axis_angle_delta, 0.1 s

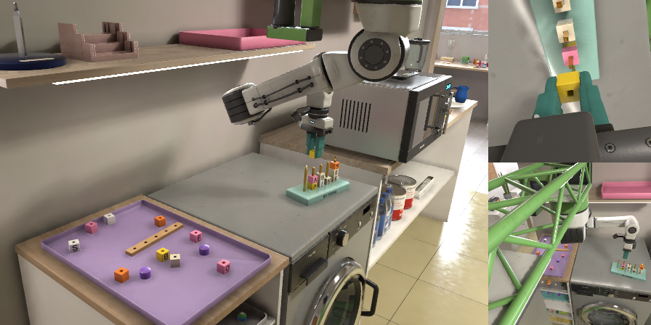R 635 -272 158, 0 0 -100, -99 11 0, 23. Base. Camera -88 896 624, 62 -70 -35, -74 -67 3

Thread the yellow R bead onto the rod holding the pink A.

position: 0.1 -0.1 0.0; rotation: -0.74 -0.67 0.09 0.3; gripper: 1.4
base: 0.0 0.0 0.0
